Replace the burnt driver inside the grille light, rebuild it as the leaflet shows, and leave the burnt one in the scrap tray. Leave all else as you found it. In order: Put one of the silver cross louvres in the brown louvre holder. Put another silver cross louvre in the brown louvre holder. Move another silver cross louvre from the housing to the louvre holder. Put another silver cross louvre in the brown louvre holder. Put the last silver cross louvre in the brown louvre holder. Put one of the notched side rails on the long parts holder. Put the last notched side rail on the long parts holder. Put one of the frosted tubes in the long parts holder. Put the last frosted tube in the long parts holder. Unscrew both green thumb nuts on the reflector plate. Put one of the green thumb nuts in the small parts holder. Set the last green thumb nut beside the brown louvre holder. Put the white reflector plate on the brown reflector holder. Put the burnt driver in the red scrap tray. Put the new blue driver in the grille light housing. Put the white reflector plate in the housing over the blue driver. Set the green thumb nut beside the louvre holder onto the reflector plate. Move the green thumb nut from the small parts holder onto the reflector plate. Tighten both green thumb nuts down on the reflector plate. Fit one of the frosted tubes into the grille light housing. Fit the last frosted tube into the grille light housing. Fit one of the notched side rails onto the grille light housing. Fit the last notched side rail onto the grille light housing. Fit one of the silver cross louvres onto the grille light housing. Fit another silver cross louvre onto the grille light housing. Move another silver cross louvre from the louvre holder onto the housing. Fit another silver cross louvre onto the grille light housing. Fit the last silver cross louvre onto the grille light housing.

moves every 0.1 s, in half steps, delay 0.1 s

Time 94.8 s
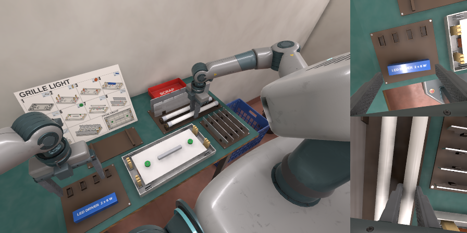C548 R531677419500600500553500415025e613584417 L431641308500600500591500541113e390562235

R501506498 L530512520502574501500
L533512522502586501484
L537514524502594501500e499486557
R503496499 L536514526500596500484e500484560
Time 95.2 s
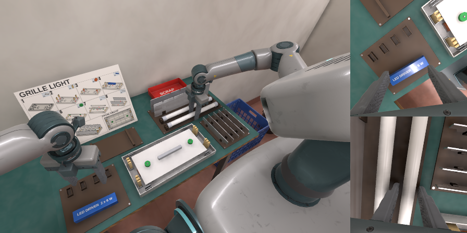C548 R531678419500600500553500415040e613585417 L436644312500600500600500493082e389561243

R503484499 L536516526500596500500e502486564
R503468499 L536516526500596500485
R501450498 L537516524500596500500
R499440497500502500500 L537516524501596498484
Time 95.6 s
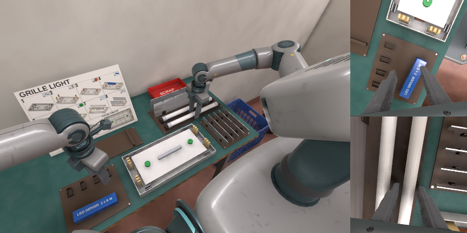C548 R532673419500600500553500415040e614583417 L443647316500600500579500439051e389559254

R499444495500508500500 L539518525501596498500e504498560
R500456488500516500495 L537518524501596498500e507498562
R498468476500532500500 L537518524502596501500e508498562
R496476463500548500500 L537516524502596501500e507502560
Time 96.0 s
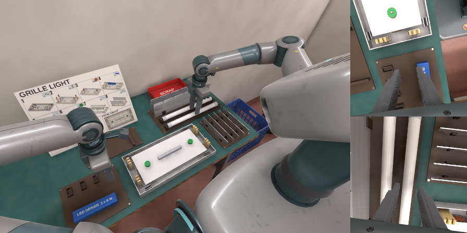C548 R531665417500600500545500411035e614579416 L449651321500600500532500405035e390558265

R494482450498566499500 L537516524500598500500e509506563
R491484444500578500500 L537516524500598500500e510504562
R490488438499584502500 L537518524501596498500e512504558
R491490437499586502500 L537518524501596498500
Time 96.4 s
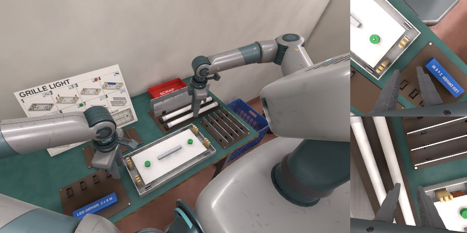C548 R530662408500600500503500400035e612577416 L455654325500600500473500404035e393559276

R492492435500586500500 L536516526500596500500
R491494437498586499500e475496504 L536516526500596500500
R491496437498586499500e468490502 L536518526501596498500
R491496437500588500500e470496503 L537518524501596498500
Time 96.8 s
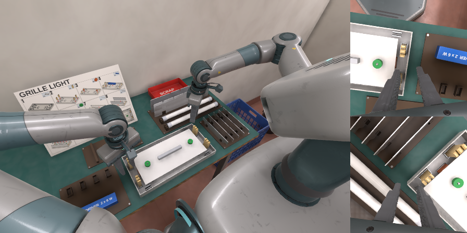C548 R528662396500600500447500415035e608576417 L462658331500600499419500441035e395560286

R491496437500588500500e468496502 L535518523503596499500
R491496437500586500500 L537516524502596501500
R491498437500586500500 L537516524500596500500e523506555
R491498437500586500500 L537516524500598500500e524502554
